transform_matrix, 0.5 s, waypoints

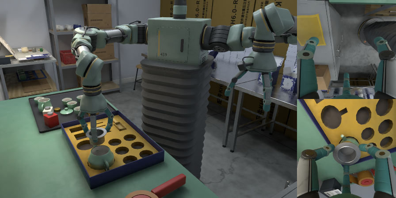R 604 -75 1033, -1 0 -100, -10 100 0, 70, tips 0 -42 147, 37 22 147, -38 21 147. L 376 405 1180, 0 0 -100, 0 -100 0, 142, tips 0 82 147, 71 -41 147, -71 -41 147. Base. Camera 1157 428 1456, -82 -43 -38, -47 88 0
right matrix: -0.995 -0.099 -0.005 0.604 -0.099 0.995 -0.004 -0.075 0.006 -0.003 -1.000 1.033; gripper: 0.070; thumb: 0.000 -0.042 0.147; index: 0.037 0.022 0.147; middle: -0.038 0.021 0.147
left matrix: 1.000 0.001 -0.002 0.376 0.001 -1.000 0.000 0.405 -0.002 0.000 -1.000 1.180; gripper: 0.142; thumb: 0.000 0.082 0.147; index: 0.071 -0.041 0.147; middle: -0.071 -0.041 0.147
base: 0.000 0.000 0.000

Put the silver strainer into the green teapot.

right matrix: -0.994 -0.113 0.002 0.620 -0.113 0.994 -0.002 -0.048 -0.001 -0.002 -1.000 1.025; gripper: 0.055; thumb: 0.000 -0.040 0.146; index: 0.035 0.020 0.147; middle: -0.035 0.020 0.147
left matrix: 1.000 0.001 -0.001 0.376 0.001 -1.000 0.001 0.404 -0.001 -0.001 -1.000 1.181
